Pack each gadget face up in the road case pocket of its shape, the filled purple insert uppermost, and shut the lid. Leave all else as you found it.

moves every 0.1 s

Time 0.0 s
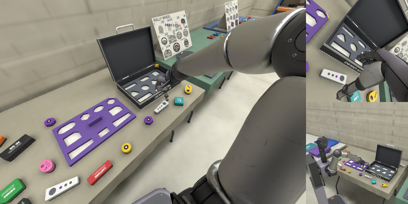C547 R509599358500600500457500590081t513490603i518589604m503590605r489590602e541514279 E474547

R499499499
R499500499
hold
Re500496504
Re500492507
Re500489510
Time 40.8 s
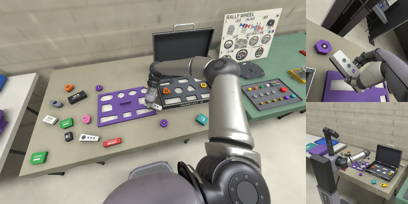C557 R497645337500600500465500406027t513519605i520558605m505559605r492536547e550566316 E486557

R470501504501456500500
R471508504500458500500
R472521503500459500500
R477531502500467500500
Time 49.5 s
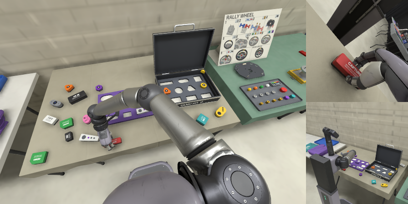C557 R444664291500600500526500404023t512521604i520557605m505557605r492534553e497583307 E486557

Rr500500498
Rr500500498
R500493500
R500480500r500500498
R502462502500502500500
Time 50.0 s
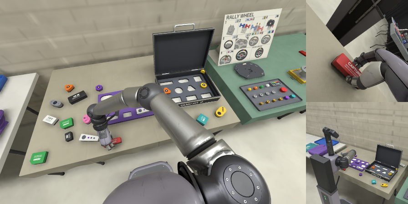C557 R444663291500600500526500404023t512521604i520557605m506557605r492534551e498582307 E486557

R506444507500506500500
R514442517500515500500t502516496r500501498
R523453529499526499500
R531471539498535499500
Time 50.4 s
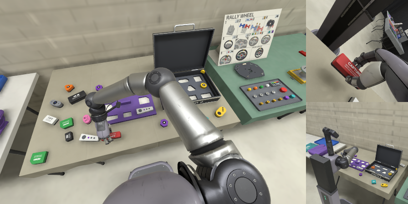C557 R447646296500600500513500401023t512521604i520557605m506557605r492535548e507569312 E486557

R535485545497541500500
R537494547497543501500r500501499
R538497547497543501500
R538499547498543501500e563497505
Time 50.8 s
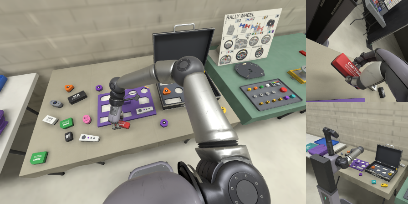C557 R459642310499600497466497406023t512521604i520557605m506557605r492536547e527565317 E486557

R537499547498543501500e559499501
R537500547498543501500
R537499547498542501500
R538499547499542501500
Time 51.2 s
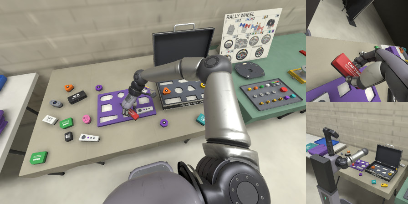C557 R469642324496600496430495428023t512521604i520557605m506557605r492536547e545564317 E486557

R537499547500543502500
R537500546500543502500
R537499547500543502500
R537499546500543502500
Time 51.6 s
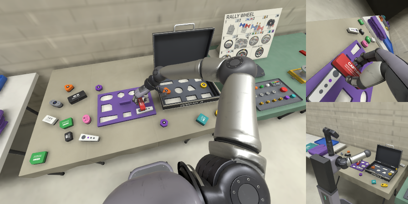C557 R481642340493600498405492469023t512521604i520557605m506557605r492536547e559563313 E486557

R537499547500543502500
R537499546500543502500
R537499547501543502500
R537499546501543502500
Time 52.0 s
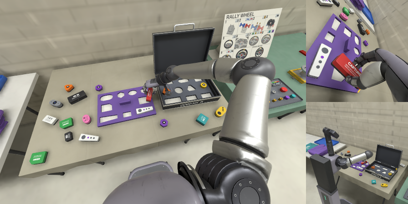C557 R495642357490599502403490524023t512521604i520557605m506557605r492536547e566560309 E486557

R536499546502542502500
R536499546502542501500
R536499546502543501500
R536499547502543501500t503516496m499492497
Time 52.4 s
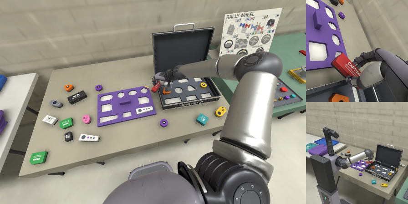C557 R507642373490599508425488566023t512521604i520557605m506557605r492536547e564556309 E486557

R536500547502543501500
R535506546503542500500
R533518543503540500500
R526529534503532499500
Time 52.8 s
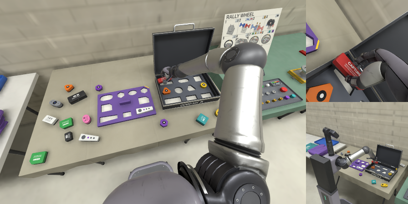C557 R519644388494599513464486592023t514521604i520557605m505557605r492536547e552553312 E486557

R515534521502520499500
R506530509
R501519502
hold
